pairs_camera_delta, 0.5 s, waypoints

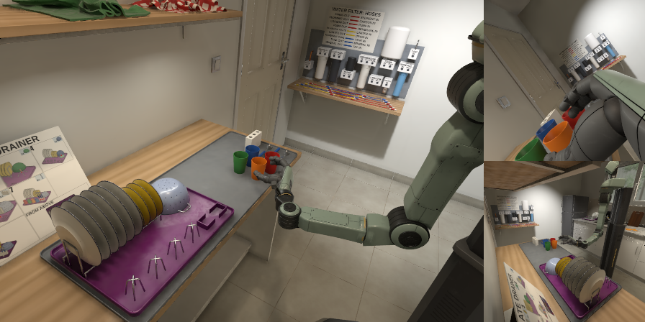R 93 25 1172, -64 -32 70, 74 -52 44, 70, tips 19 12 149, 30 101 150, 8 100 150, -13 49 80. Base. Camera 726, 9 -85 -52

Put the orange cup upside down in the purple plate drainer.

position x=+7 y=+39 z=+12 rotation rx=-16.4 ry=+12.8 rz=+19.1 grip=+1 thumb thumb_x=+0 thumb_y=+0 thumb_z=+0 index index_x=+0 index_y=+0 index_z=+0 middle middle_x=+0 middle_y=-1 middle_z=+0 ring ring_x=+0 ring_y=+0 ring_z=+0 | base forward=+0 left=+0 turn_left=+0.0
